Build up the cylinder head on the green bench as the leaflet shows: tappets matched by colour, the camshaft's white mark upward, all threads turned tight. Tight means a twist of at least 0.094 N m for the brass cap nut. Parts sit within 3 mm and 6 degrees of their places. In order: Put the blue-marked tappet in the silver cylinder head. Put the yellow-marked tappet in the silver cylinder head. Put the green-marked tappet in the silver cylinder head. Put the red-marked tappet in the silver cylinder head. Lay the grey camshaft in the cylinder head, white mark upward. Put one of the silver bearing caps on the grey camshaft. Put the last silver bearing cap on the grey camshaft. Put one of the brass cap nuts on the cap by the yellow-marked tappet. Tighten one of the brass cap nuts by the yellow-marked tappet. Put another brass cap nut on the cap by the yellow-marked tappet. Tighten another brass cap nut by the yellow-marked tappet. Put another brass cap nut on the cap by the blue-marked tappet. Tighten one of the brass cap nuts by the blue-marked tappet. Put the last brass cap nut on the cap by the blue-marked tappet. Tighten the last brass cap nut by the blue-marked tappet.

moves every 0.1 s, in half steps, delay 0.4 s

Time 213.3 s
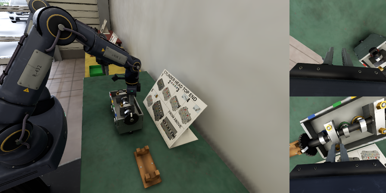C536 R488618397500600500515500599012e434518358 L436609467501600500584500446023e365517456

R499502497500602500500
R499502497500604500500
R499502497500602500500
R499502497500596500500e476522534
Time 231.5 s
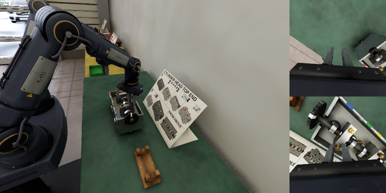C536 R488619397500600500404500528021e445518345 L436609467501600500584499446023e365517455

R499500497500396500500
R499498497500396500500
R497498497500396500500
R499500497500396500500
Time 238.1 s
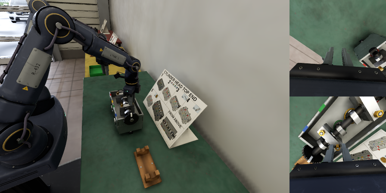C536 R488619397501600500513500599021e436518355 L436609467501600500584499446023e365517456

R499500497500396500500
R499500497500396500500
R499498497500396500500
R499498497500396500500
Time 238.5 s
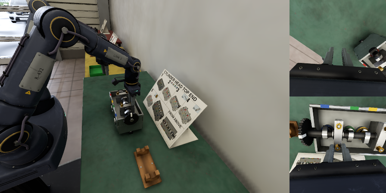C536 R488619397500600500436500577021e441517349 L436609467501600500584499446023e365517456

R499498497500394500500
R499500497500396500500
R499500497500396500500
R499498497500396500500
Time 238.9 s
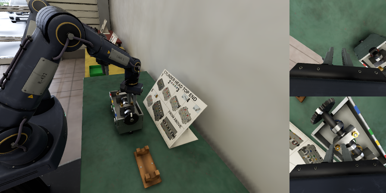C536 R488619397500600500400500508021e447518344 L436609467501600500584499446023e365517456

R499498497500394500500
R499500497500396500500
R499500497500396500500e517512487
R499498497500394500500
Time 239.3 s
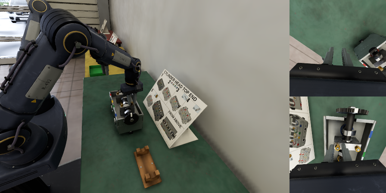C536 R488619397500600500425500434021e453520339 L436609467501600500584499446023e365517456

R499498497500418500500
R499500497500462500500
hold
hold
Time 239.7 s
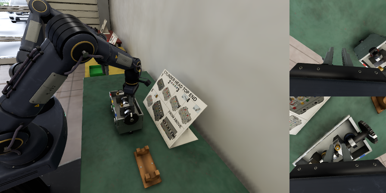C536 R488619397500600500496500400021e457523335 L436609467501600500584500446023e365517456

R499498497501502498479
hold
R498498499502500501500
hold
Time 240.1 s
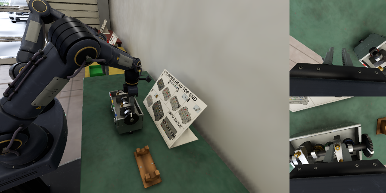C536 R488619397500600499523499403021e458524334 L436609467501600500584499446023e365517455

R499498497500500500500
hold
R499498497500524500500
R499498497500566500500
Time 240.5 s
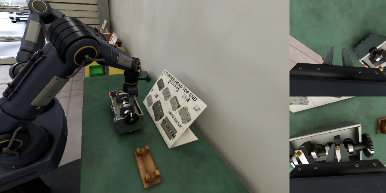C536 R488619397500600500523500403012e458523334 L436609467501600500584500446023e365517456

R499498497500596500500
R499498497500606500500
R499498497500608500500
R499498497500604500500
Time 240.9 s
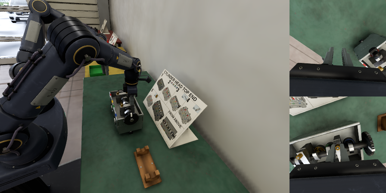C536 R488619397500600500499500400012e456523335 L436609467501600500584500446023e365517456

R499498497500604500500
R499498497500606500500
R499498496500606500500
R499498496500604500500
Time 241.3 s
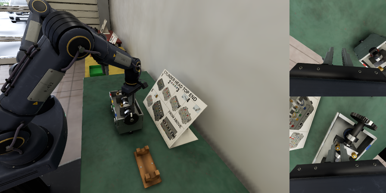C536 R488619397500600500427500431012e452520339 L436609467501600500584500446023e365517456

R499498496500604500500e473494529
R499498497500604500500
R497498497500604500500
R497498497500606500500
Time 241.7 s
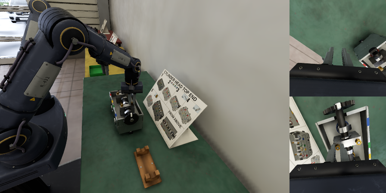C536 R488619397500600500400500505012e447518344 L436609467501600500584500446023e365517456

R497498497500606500500
R497498497500606500500
R497498497500604500500
R497498497502604501500
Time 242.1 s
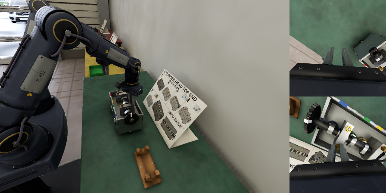C536 R488619397501600500434500575012e441517350 L436609467501600500584500446023e365517456

R497498497502606501500
R497498497502606501500
R496496499500606500500e471512537
R496496499500606500500
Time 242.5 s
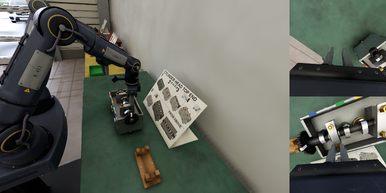C536 R488619397501600500508500600012e436518356 L436609467501600500584500446023e365517456

R498496499500604500500
R498496499502606501500
R498496499502606501500
R498496499500604500500
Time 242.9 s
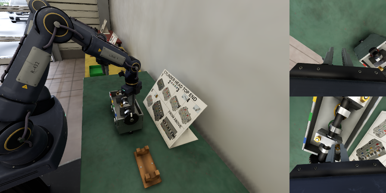C536 R488619397500600500578500563012e430520363 L436609467501600500584500446023e365517455

R498496499501582498500
R498496499501540498500
hold
hold
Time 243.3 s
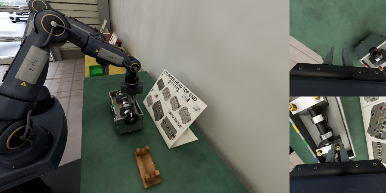C536 R488619397500600500599500488012e425523369 L436609467501600500584500446023e365517455

R498496499500502500511
hold
hold
hold
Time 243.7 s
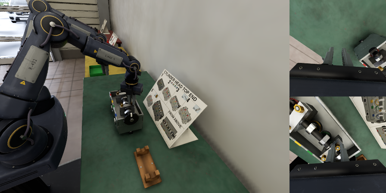C536 R488619397500600500596500471012e423524370 L436609467501600500584500446023e365517456

R499496496
R500478494500496500500
R502460488500490500500
R506454462500480500500e498474474
R513460435500472500500e505468460
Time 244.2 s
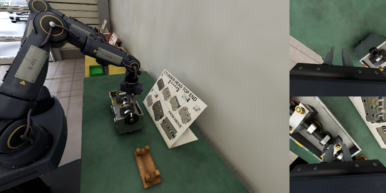C536 R487619397500600500596500470023e423524370 L435609467501600500584499446023e365517456

R519472411500468500500e515466448
R520486401500468500500
R521490399500468500500
R521490398500470500500
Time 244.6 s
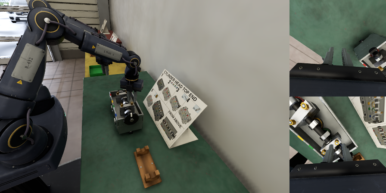C536 R489611392500600500598500481023e423518364 L435609467501600500584499446023e365517456

R521490399500470500500
R520490401500470500500
R521490404498470499500
R521494406498470499500
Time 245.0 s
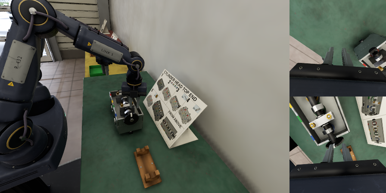C536 R493607371500600500600500506023e427511351 L436609467501600500584499446023e365517456

R513512435500474500500
R505524466500480500500
R500518487
hold
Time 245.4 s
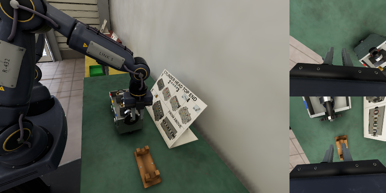C536 R498606350500600500596500529023e432507337 L436609467501600500584499446023e365517456

R498500499500500500500
hold
hold
hold
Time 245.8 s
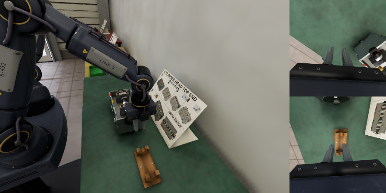C536 R500609343500600500592500540023e434507335 L436609467501600500584500446023e365517456

hold
hold
hold
R499498497
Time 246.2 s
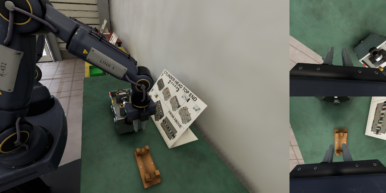C536 R500609343500600500592500540023e435508335 L436609467501600500584500446023e365517456

hold
hold
hold
hold
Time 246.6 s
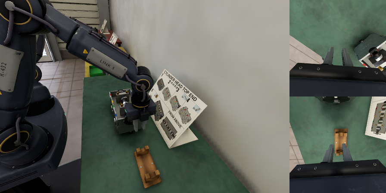C536 R500609343500600500592500540023e435508335 L436609467501600500584500446023e365517456

done
